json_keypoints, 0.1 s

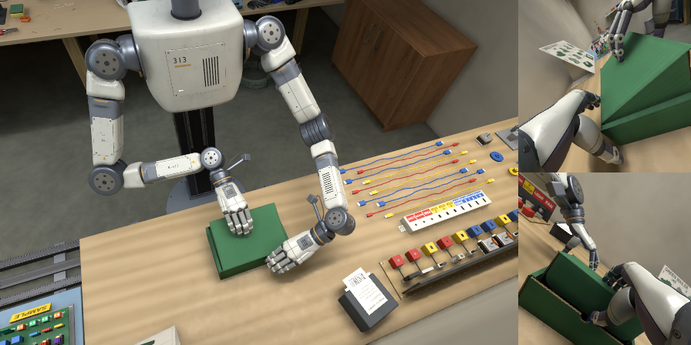R 463 26 105, 44 6 -90, 89 12 45, 60, tips 15 10 125, 21 86 126, 4 85 125, -13 81 122, -27 82 109. L 585 124 47, -8 -24 -97, -16 96 -22, 96, tips 15 11 123, 21 -105 124, 4 -105 125, -13 -105 122, -28 -102 104. Base. Camera 874 -139 1002, -52 26 -81, 35 93 7
{"right": {"points": [409.9, 18.8, 212.6, 427.3, 21.0, 87.3, 498.7, 30.8, 123.1], "thumb": [14.9, 10.1, 124.9], "index": [20.9, 85.8, 125.5], "middle": [4.3, 85.3, 125.3], "ring": [-12.5, 81.3, 121.7], "little": [-27.3, 82.5, 109.4]}, "left": {"points": [594.9, 151.9, 163.2, 575.5, 179.3, 34.2, 594.5, 67.8, 59.8], "thumb": [14.7, 11.4, 123.1], "index": [21.4, -105.4, 124.3], "middle": [3.7, -105.2, 125.4], "ring": [-12.6, -105.4, 121.7], "little": [-27.7, -101.7, 103.7]}, "base": [0.0, 0.0, 0.000]}

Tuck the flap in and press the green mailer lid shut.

{"right": {"points": [411.2, 19.2, 212.4, 433.1, 22.1, 89.9, 492.0, 30.2, 118.4], "thumb": [15.4, 13.9, 124.9], "index": [20.7, 82.3, 125.5], "middle": [4.3, 83.8, 125.2], "ring": [-12.5, 80.3, 121.7], "little": [-27.4, 82.4, 109.4]}, "left": {"points": [594.8, 151.7, 163.2, 575.5, 179.2, 34.2, 594.4, 67.6, 59.8], "thumb": [14.7, 11.5, 123.0], "index": [21.9, -105.1, 124.4], "middle": [3.8, -105.0, 125.4], "ring": [-12.6, -105.6, 121.7], "little": [-28.3, -103.9, 102.2]}, "base": [-0.1, 0.1, 0.000]}
